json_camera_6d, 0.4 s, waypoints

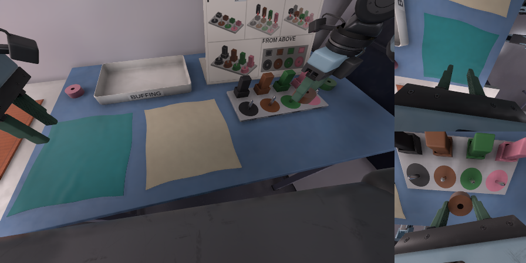R 304 -109 396, 0 55 84, 87 -41 27, 51. L -299 -5 272, 0 55 84, 18 82 -54, 34. Base. Camera 364, 0 -55 -84
{"right": {"position": [0.304, -0.109, 0.396], "rotation": [-0.486, -0.731, 0.479, 0.874, -0.407, 0.266], "gripper": 0.051}, "left": {"position": [-0.299, -0.005, 0.272], "rotation": [0.983, -0.150, 0.103, 0.182, 0.823, -0.538], "gripper": 0.034}, "base": [0.000, 0.000, 0.000]}

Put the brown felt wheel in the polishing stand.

{"right": {"position": [0.248, -0.128, 0.422], "rotation": [-0.663, -0.630, 0.404, 0.748, -0.556, 0.362], "gripper": 0.041}, "left": {"position": [-0.299, -0.005, 0.272], "rotation": [0.983, -0.150, 0.102, 0.181, 0.823, -0.539], "gripper": 0.034}, "base": [0.000, 0.000, 0.000]}
